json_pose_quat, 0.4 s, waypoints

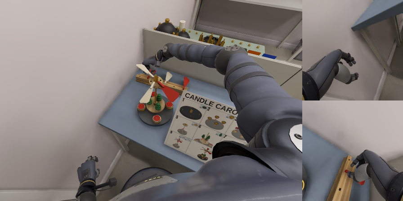R 692 -228 842, 1 8 -100, 74 67 6, 7, tips 15 31 124, 15 62 125, 6 44 74, -10 40 66, -21 39 59. L 310 200 687, 26 2 -97, -96 -8 -26, 30, tips 15 -24 124, 23 -69 125, 7 -69 125, -10 -40 66, -21 -39 60. Base. Head -21 55. Camera 117 -26 1419, 53 -21 -82, -36 -93 0
{"right": {"position": [0.692, -0.228, 0.842], "rotation": [0.012, -0.404, -0.914, -0.039], "gripper": 0.007, "thumb": [0.015, 0.031, 0.124], "index": [0.015, 0.062, 0.125], "middle": [0.006, 0.044, 0.074], "ring": [-0.010, 0.040, 0.066], "little": [-0.021, 0.039, 0.059]}, "left": {"position": [0.310, 0.200, 0.687], "rotation": [0.094, -0.731, 0.670, -0.089], "gripper": 0.030, "thumb": [0.015, -0.024, 0.124], "index": [0.023, -0.069, 0.125], "middle": [0.007, -0.069, 0.125], "ring": [-0.010, -0.040, 0.066], "little": [-0.021, -0.039, 0.060]}, "base": [0.000, 0.000, 0.000], "head": [-0.372, 0.966]}

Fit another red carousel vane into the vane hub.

{"right": {"position": [0.690, -0.226, 0.817], "thumb": [0.015, 0.031, 0.125], "index": [0.016, 0.062, 0.125], "little": [-0.021, 0.040, 0.059]}, "head": [-0.369, 0.966]}
